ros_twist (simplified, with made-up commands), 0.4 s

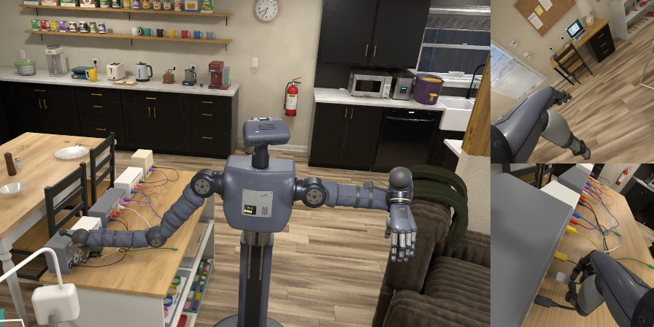R 125 -768 32, 9 -21 -97, -98 14 -12, 0, tips 16 36 107, 19 52 108, 6 44 67, -10 42 60, -22 40 55. L 410 452 472, 0 0 -100, -100 0 0, 96, tips 15 12 123, 21 -106 124, 4 -106 125, -13 -107 122, -28 -104 102. Base. Camera 1441 65 1198, -91 -8 -42, -11 99 4

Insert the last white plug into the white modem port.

right_twist: {linear: {x: 0.002, y: -0.023, z: 0.001}, angular: {x: 0.00, y: 0.00, z: 0.00}}
right_gripper: {position: 0.000}
right_thumb: {thumb_x: 0.000, thumb_y: 0.000, thumb_z: 0.000}
right_index: {index_x: 0.000, index_y: 0.000, index_z: 0.000}
right_middle: {middle_x: 0.000, middle_y: 0.000, middle_z: 0.000}
right_ring: {ring_x: 0.000, ring_y: 0.000, ring_z: 0.000}
right_little: {little_x: 0.000, little_y: 0.000, little_z: 0.000}
left_twist: {linear: {x: 0.000, y: 0.000, z: 0.000}, angular: {x: 0.00, y: 0.00, z: 0.00}}
left_gripper: {position: 0.096}
left_thumb: {thumb_x: 0.000, thumb_y: 0.000, thumb_z: 0.000}
left_index: {index_x: 0.000, index_y: 0.000, index_z: 0.000}
left_middle: {middle_x: 0.000, middle_y: 0.000, middle_z: 0.000}
left_ring: {ring_x: 0.000, ring_y: 0.000, ring_z: 0.000}
left_little: {little_x: 0.000, little_y: 0.000, little_z: 0.000}
cmd_vel: {linear: {x: 0.000, y: 0.000}, angular: {z: 0.000}}
